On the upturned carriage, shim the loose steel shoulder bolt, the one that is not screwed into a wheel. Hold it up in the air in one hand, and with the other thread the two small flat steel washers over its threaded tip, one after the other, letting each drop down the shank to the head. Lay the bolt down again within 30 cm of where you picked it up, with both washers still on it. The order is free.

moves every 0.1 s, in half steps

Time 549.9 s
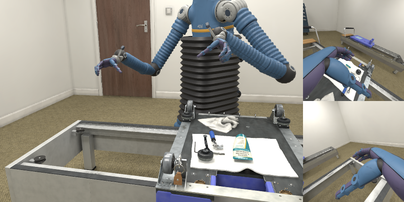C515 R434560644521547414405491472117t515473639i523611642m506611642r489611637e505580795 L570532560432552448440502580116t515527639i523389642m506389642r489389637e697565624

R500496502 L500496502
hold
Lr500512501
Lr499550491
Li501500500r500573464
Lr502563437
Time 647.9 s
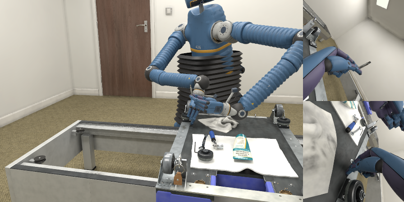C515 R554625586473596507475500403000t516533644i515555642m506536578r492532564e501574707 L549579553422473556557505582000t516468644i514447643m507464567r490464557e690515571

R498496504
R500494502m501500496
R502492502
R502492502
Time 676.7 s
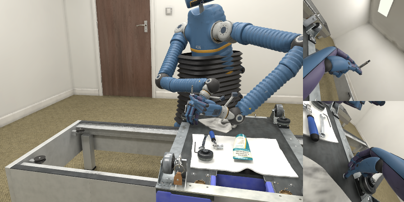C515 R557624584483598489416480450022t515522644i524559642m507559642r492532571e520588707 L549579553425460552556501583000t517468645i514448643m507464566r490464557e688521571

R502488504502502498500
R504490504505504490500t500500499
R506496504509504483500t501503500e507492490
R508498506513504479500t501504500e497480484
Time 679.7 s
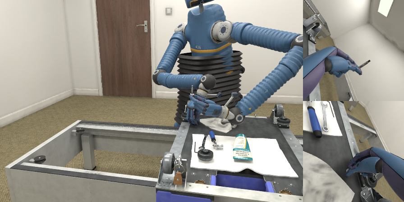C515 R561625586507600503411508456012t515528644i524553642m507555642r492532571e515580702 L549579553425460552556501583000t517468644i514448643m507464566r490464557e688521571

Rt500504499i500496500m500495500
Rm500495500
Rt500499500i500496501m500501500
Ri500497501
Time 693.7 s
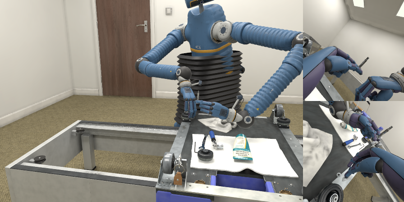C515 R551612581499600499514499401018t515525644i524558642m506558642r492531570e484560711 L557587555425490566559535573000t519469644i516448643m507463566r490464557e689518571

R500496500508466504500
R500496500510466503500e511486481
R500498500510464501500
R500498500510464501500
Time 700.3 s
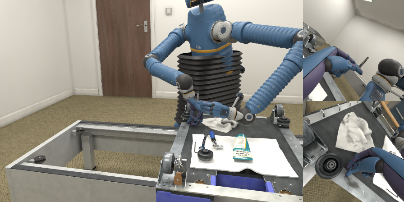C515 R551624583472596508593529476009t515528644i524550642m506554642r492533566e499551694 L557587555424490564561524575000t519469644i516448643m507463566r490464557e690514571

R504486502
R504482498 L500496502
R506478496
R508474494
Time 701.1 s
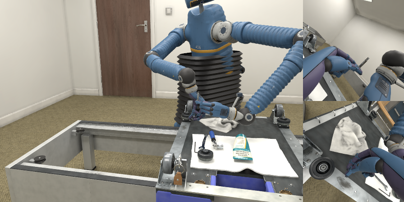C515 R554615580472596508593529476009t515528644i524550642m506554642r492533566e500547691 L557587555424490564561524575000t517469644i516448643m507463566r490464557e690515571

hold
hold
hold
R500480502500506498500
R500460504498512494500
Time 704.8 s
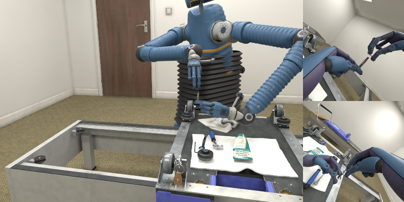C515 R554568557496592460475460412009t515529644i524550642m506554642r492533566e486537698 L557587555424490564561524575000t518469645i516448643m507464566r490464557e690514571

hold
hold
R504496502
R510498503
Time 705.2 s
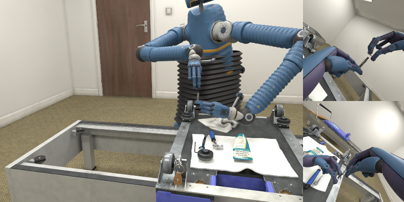C515 R555568557496592460475460412009t515529644i524550642m506554642r492533566e487537698 L557587555424490564561524575000t518469645i516448643m507464566r490464557e690515571

R512502503
R508504502
R504504502
R502502502
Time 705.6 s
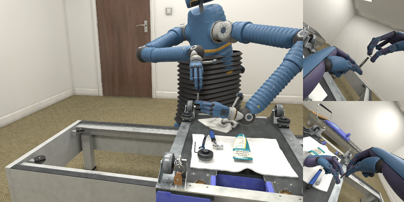C515 R557569557496592460475460412009t515529644i524550642m506554642r492533566e488538697 L557587555424490564561524575000t518469645i516448643m507464566r490464557e690515571

hold
hold
hold
R498498502
R498500502
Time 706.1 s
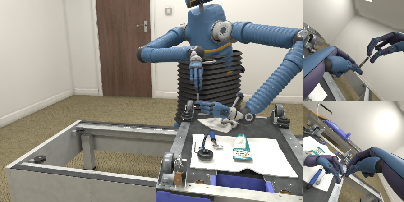C515 R557570557496592460475460412009t515529644i524550642m506554642r492533566e488538697 L557587555424490564561524575000t518469645i516448643m507464566r490464557e690515571

R498502502
R500502502
R500502502
R500502502
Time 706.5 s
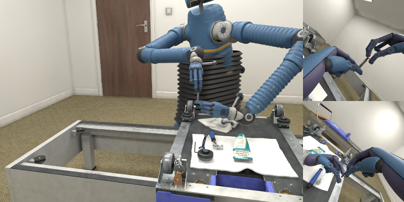C515 R556571557496592460475460412009t515529644i524550642m506554642r492533566e488539698 L557587555424490564561524575000t518469645i516448643m507464566r490464557e690515571

R500502502
R500500502
R500500502
hold
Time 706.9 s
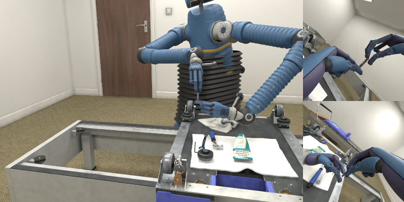C515 R556572557496592460475460412009t515529644i524550642m506554642r492533566e488540698 L557587555424490564561524575000t518469645i516448643m507464566r490464557e690515571

hold
hold
Rt500502500i499500500m500500499
Rt500498500i500504500m500502499r500499502 Lt501477497
Rt500495500i501508500m500505500r500499504
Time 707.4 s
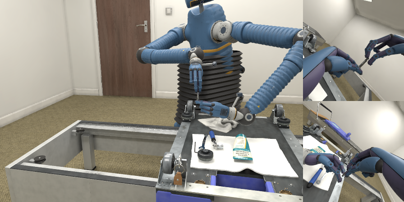C515 R556572557496592460475460412011t515528644i524552642m506555642r492532567e488540698 L557587555424490564561524575000t518469645i516448643m507464566r490464557e690515571

Rt500494500i500509500m500506500r500499504
hold
hold
Ri500501500
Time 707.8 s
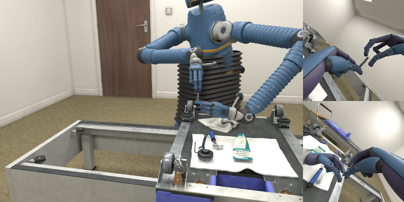C515 R556572557496592460475460412022t515524644i524560642m506561642r492531570e488540698 L557587555424490564561524575000t518469645i516448643m507464566r490464557e690515571

hold
hold
hold
R500484502e504490492
R500470502e502482492
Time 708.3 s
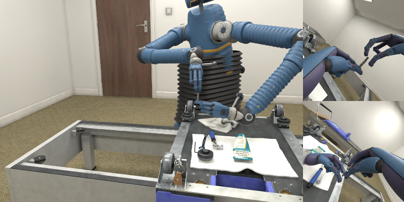C515 R556572557496592460475460412022t515523644i524560642m506561642r492531570e488539698 L557587555424490564561524575000t518469645i516448643m507464566r490464557e690515571

R496456508e498478494
R493450516504500500500e492474498 L502494500500500498500
R484456531508500500500e480474507 L510496495
R477462545510498499500e473478518 L519498487502498496500
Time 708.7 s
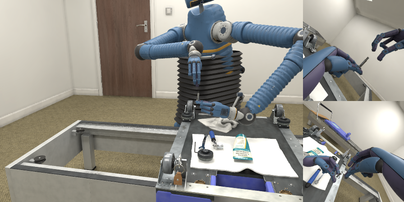C515 R554563560496593463475463411022t515523644i524560642m506561642r492531570e484533699 L557587554424491564561523575000t518469645i516448643m507464566r490464557e690514571

R471468554510500501500e463464522 L531500476502498492500
R471470556512500499500e459434522 L542500468501498488500
R471474558512500499500e461438522 L556504459501496484500
R471472556512500499500e469460524 L563502448503494482500
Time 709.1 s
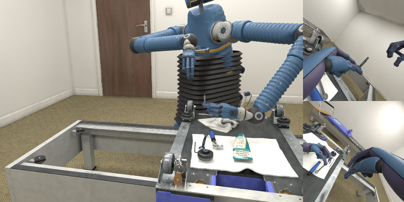C515 R548557572496595470475470408022t515523644i524560642m506561642r492531570e475521705 L566589546422497563561517577000t518469645i516448643m507464566r490464557e692506572

R473476554512500499500e473478524 L569506446503496480500
R475474547512500501500e477478521 L569504444503496480500
R478480541510500501500e483484517 L569506446503494482500
R482482535508500500500e487486515 L567504446501494482500
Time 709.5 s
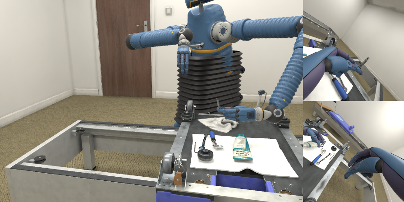C515 R543553583496597477475477406022t515523644i524560642m506561642r492531570e469516711 L581592534420507560560506580000t518469645i516448643m507464566r490464557e694497573

R487486527506500500500e489480511 L567508446499496482500
R491488521504500500500e492472506 L565512444499496482500
R495492510e498482500 L563520444497496484500
R498494504502500500500 L561522444493496488500
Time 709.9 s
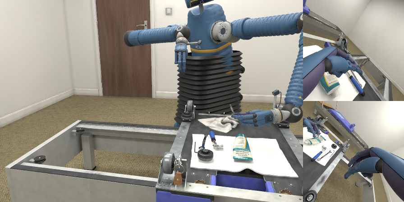C515 R541551587497598480475480405022t515523644i524560642m506561642r492531570e466511714 L595596521420518557558500582000t518469645i516448643m507464566r490464557e694493573

L559528447493496488500
L559526447493496488500
L559526447491496488500
L559526447491494488500
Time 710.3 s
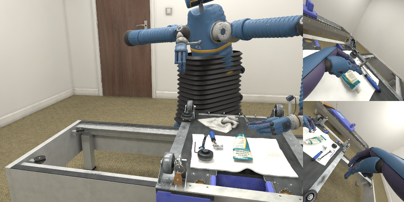C515 R541552587497598481475481405022t515523644i524560642m506561642r492531570e466511714 L607603508420527554556499583000t518469645i516448643m507464566r490464557e693498573

L557528447491494486500
L555528449491496486500
L548532461489498485500
L537534474489498485500
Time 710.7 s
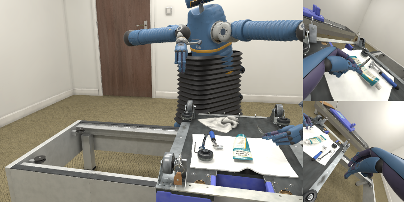C515 R541552587497598481475481405022t515523644i524560642m506561642r492531570e466511714 L619611497422539549553500585000t518469645i516448643m507464566r490464557e693504572

L523530489491498484500
L514524497491500486500
L508514500493500490500
L504508502496500494500
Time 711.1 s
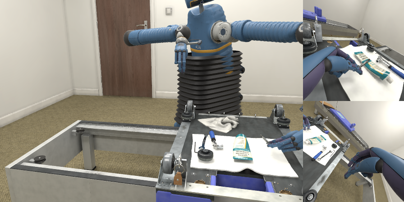C515 R541552587497598481475481405022t515523644i524560642m506561642r492531570e466511714 L623618494426549546553499585000t518469645i516448643m507464566r490464557e693506572

R502496502 L502502502
L502496502498500498500
hold
hold
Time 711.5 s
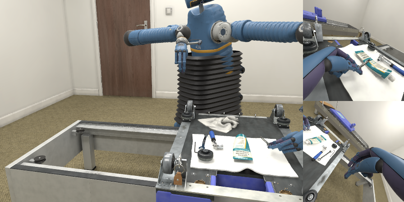C515 R541552587497598481475481405022t515523644i524560642m506561642r492531570e466511714 L623619494427551546553500585000t518469645i516448643m507464566r490464557e693505572

hold
hold
hold
hold
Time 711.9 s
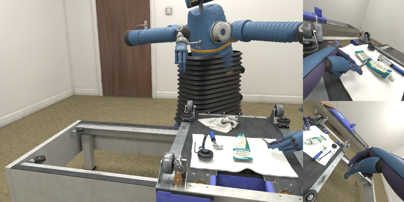C515 R541552587497598481475481405022t515523644i524560642m506561642r492531570e466511714 L623619494427551546553500585000t518469645i516448643m507464566r490464557e693505572

L498496504498500496500
L496498504493500490500
L496498504489500485500
L496500504487500479500
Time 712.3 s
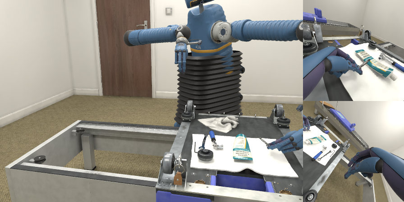C515 R541552587497598481475481405022t515523644i524560642m506561642r492531570e466511714 L623620494430557543553500585000t518469645i516448643m507464566r490464557e693502572

L498498504487500477500
L498498504485500475500
L496500504485500475500
L496498504485500475500
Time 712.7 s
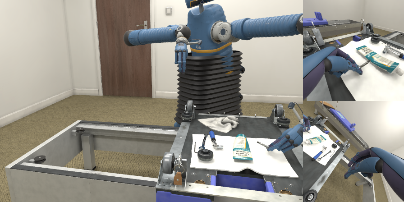C515 R541552587497598481475481405022t515523644i524560642m506561642r492531570e466511714 L623622494442573536552500585000t518469645i516448643m507464566r490464557e693494573

L496498506487500477500
L496496504489500481500
L496500504489500485500
L498500504491500486500
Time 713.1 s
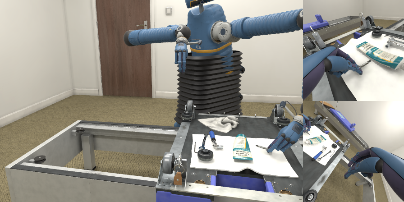C515 R541552587497598481475481405022t515523644i524560642m506561642r492531570e466511714 L623624494454584529552500585000t518469645i516448643m507464566r490464557e693488573

L498498504493500490500
L498498504496500492500
L500500504
L500498504498500498500t498477497i502522489
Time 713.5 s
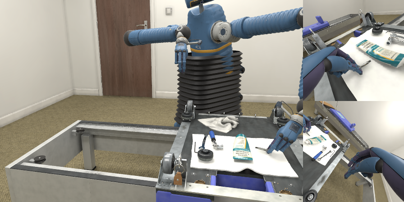C515 R541552587497598481475481405022t515523644i524560642m506561642r492531570e466511714 L623625494459587526552500585000t518469645i516448643m507464566r490464557e693487574

L500498504
hold
hold
hold
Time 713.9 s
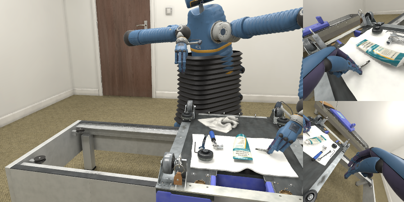C515 R541552587497598481475481405022t515523644i524560642m506561642r492531570e466511714 L623625495459588525552500585000t518468645i514448643m507464566r490464557e693487574

hold
hold
hold
Lt499481498i504519491m500500501r500501501
Lt498492499i502509495m500501506r501502506
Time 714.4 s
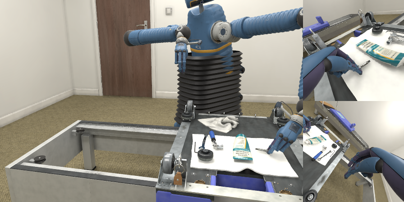C515 R541552587497598481475481405022t515523644i524560642m506561642r492531570e466511714 L623625495459588525552500585000t518468645i515448643m507464566r490465558e693487574

Lt497505500i501496499m500502512r501505509
Lt497510500i500492500m500501509r501502508
Lt497510500i500492500m500501506r500501507
Lt497510499i500493500m500500503r500500505
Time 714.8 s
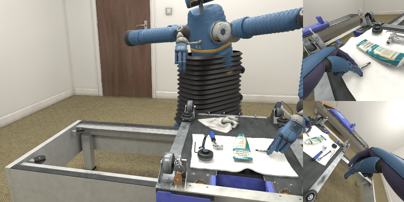C515 R541552587497598481475481405022t515523644i524560642m506561642r492531570e466511714 L623625495459588525552500585007t517475645i515440642m506466574r491468568e693487574

Lt496508499
Lt496507499i500497500m500500503
Li500500501
Lt498498500i500502500m500499505
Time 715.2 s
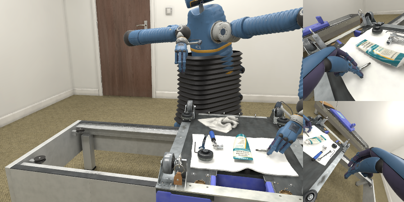C515 R541552587497598481475481405022t515523644i524560642m506561642r492531570e466511714 L622625495459587525552500585012t516479644i515437642m506467575r491468570e693487574

Lt499491500i501507498m501499502r500500498
Lt499485500i501511496m501499498r500500496
Lt499488500i501508497m501500496
Lt498494500i500503500m500500496r500500496
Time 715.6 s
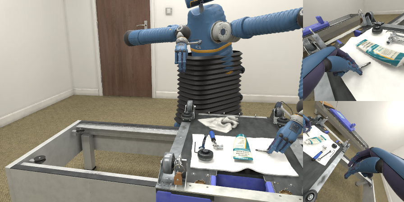C515 R541552587497598481475481405022t515523644i524560642m506561642r492531570e466511714 L623625495459588525552500585000t517470645i516445640m507465575r491468567e693487574

Lt497503499i499496502m500500496r500499496
L502490502m500500499r500499498
L502482502m500500502r500500501e502508500
L506470502t499500500i500500501m500501504r500501504e504496504
